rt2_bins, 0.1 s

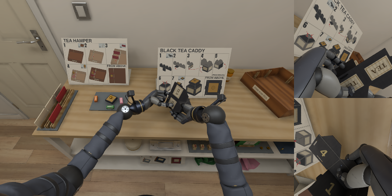R 564 -73 128, 66 73 -17, 3 -25 -97, 0, tips 17 43 123, 21 55 126, 3 50 124, -12 45 120, -28 49 110. L 563 -45 165, -5 -100 -3, -100 5 2, 30, tips 16 -13 125, 15 -73 125, 6 -44 69, -10 -40 61, -21 -39 56. Camera 129 11 641, 67 9 -74, 13 -99 0

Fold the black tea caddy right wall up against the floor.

0 128 128 128 128 128 128 255 128 128 128 128 128 128 128 128 128 128 128 128 128 128 128 129 128 128 128 129 129 213 128 128 128 128 128 128 128 129 128 128 128 129 128 128 129
